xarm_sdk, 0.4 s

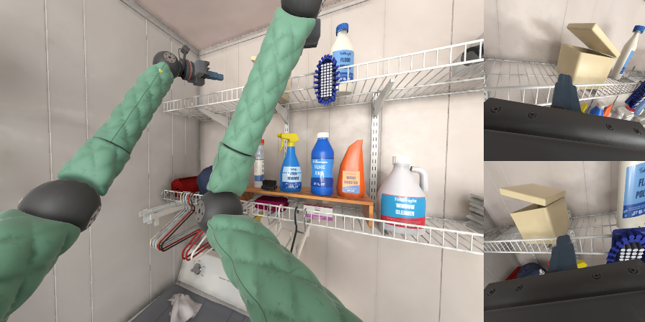R 661 -356 1087, 89 -46 -2, -46 -89 0, 0. L 893 -165 1089, 33 -94 7, -94 -33 0, 0. Head -17 1. Camera 155 -28 772, 95 -30 -4, -30 -95 0
right.set_servo_cartesian([661.1, -356.3, 1086.7, -178.5, -88.8, -29.2])
right.set_gripper_position(0)
left.set_servo_cartesian([893.5, -165.3, 1089.2, -0.9, -85.9, 110.2])
left.set_gripper_position(0)
head.move(-17.5, 1.4)

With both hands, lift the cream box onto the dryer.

right.set_servo_cartesian([660.7, -356.7, 1122.6, -178.2, -88.7, -29.5])
left.set_servo_cartesian([892.8, -165.5, 1125.5, -1.0, -85.9, 110.4])
left.set_gripper_position(1)
